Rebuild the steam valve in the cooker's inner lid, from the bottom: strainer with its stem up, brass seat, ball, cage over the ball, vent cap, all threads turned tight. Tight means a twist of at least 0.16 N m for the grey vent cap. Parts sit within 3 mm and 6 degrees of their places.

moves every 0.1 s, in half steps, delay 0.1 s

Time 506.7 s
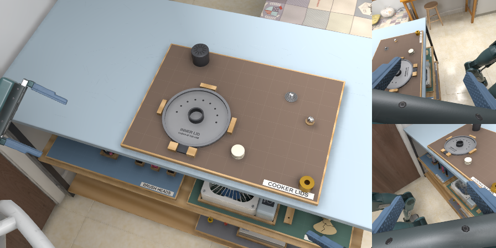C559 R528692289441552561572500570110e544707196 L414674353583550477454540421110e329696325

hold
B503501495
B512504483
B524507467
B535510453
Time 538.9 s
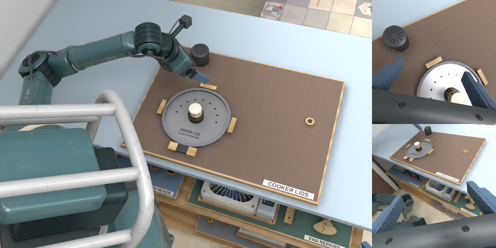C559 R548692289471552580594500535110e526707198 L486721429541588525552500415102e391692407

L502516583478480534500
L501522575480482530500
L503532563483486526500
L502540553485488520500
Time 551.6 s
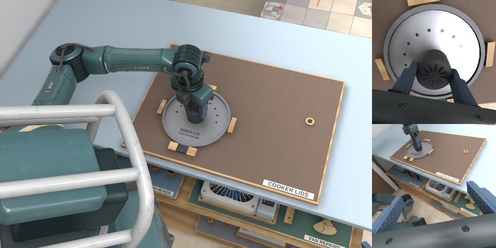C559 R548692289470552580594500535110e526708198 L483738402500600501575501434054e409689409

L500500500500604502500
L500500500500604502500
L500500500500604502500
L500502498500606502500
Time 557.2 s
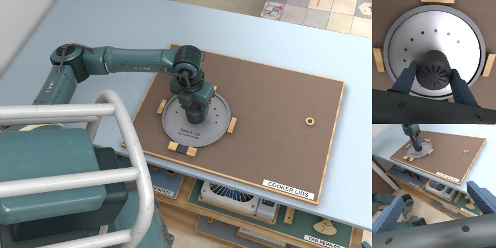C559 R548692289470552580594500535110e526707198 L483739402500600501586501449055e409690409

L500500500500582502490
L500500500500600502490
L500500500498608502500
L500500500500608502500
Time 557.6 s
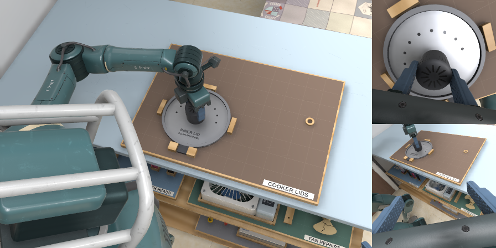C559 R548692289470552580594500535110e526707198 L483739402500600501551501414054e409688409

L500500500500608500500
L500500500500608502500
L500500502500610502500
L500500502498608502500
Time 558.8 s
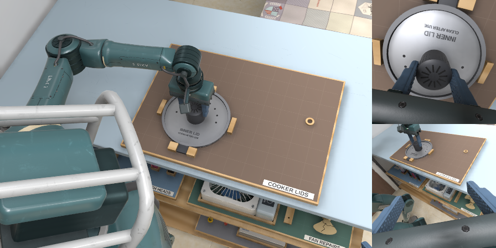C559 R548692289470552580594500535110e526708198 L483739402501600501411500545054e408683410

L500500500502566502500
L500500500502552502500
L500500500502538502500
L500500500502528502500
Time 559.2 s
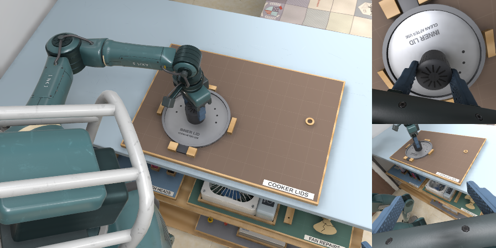C559 R548692289470552580594500535110e526708198 L483739402500600500444500583054e408682411

hold
L500500500502506500500
hold
hold
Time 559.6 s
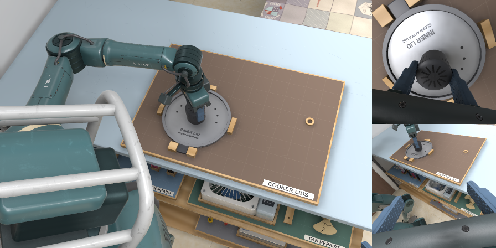C559 R548692289470552580594500535110e526708198 L484739402500600500455500589054e409682411

L498500500502502502518
hold
hold
hold
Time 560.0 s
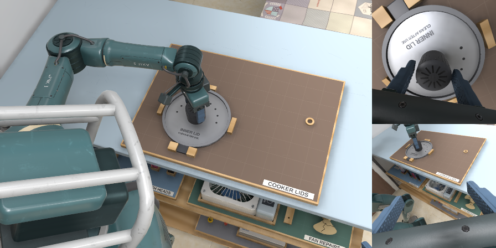C559 R548692289470552580594500535110e526708198 L483739402500600501455499590063e409682411

hold
hold
L500486500
L500462500
L494436497
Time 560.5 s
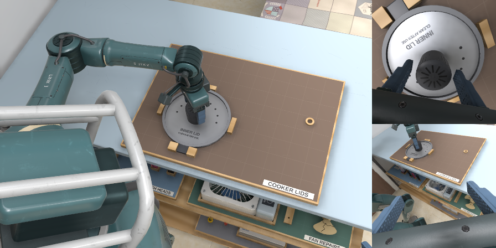C559 R548692289470552580594500535110e526708198 L483738402499600501456499590072e409682411

L485416488
L469416472
L449436456
L443460455e456476501
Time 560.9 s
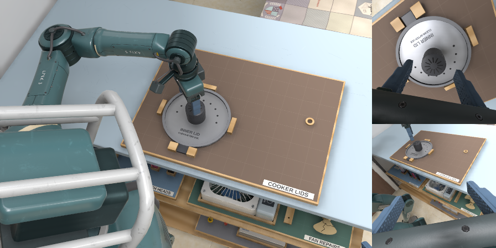C559 R548692289470552580594500535110e526708198 L480722399500600501456499590072e406675411

L456478464
L475490477
hold
hold
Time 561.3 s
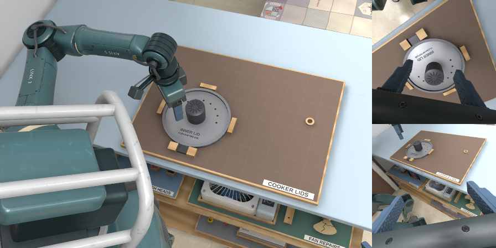C559 R548692289470552580594500535110e526708198 L471716391500600501456499590072e399672411

hold
hold
hold
hold
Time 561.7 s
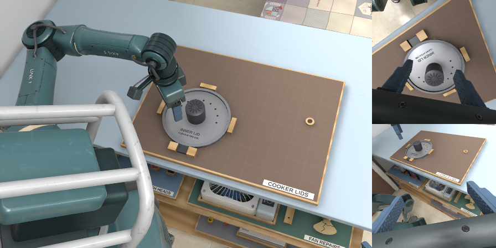C559 R548692289470552580594500535110e526708198 L470715391500600501456499590072e399672411

hold
hold
hold
hold
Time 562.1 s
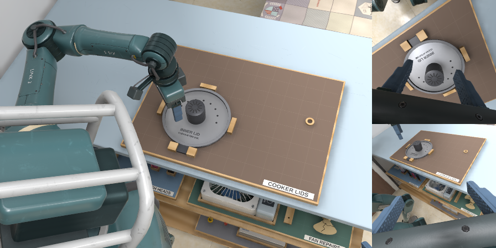C559 R548692289470552580594500535110e526708198 L470716391499600501456499590072e399672411

hold
hold
hold
hold
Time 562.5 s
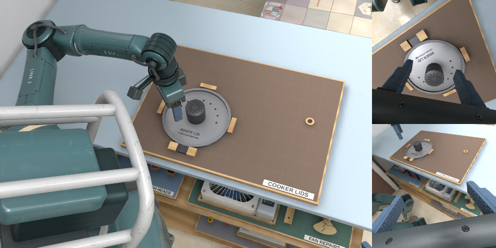C559 R548692289470552580594500535110e526708198 L470716391499600501456499590072e399672411

done
